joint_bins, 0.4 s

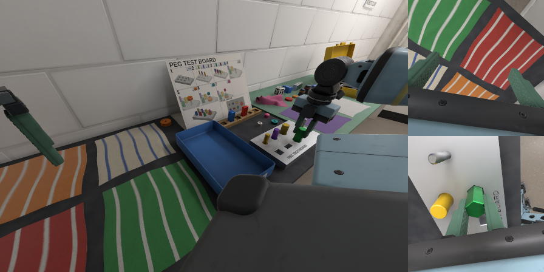R joints 102 140 -70 118 107 -85 -88, 152 -620 68, 1 -1 -100, -93 36 -2, 24. L joints 155 11 -82 88 120 -103 82, 432 -2 239, 0 0 -100, 0 100 0, 110. Torso joints 294. Base. Head -54 37. Camera 199 -71 368, 46 -65 -60, -81 -58 0

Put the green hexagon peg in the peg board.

129 127 120 130 124 134 129 2 128 128 128 128 128 128 128 255 128 128 128 128 128 128
